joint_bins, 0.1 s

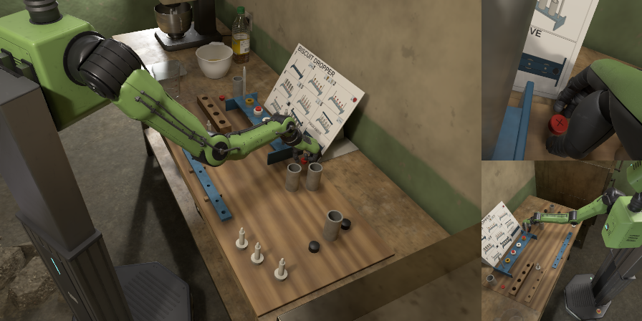R joints 26 21 56 -51 45, 610 -406 33, 10 10 -99, 69 -73 0, 33, tips 15 23 124, 23 71 126, 6 71 125, -10 40 66. Torso joints 887. Base. Camera -376 -855 969, 60 45 -66, 60 -80 0

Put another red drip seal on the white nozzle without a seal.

128 128 128 128 128 81 128 130 128 128 126 128 128 126 128 128 128 128 128 128 128 128
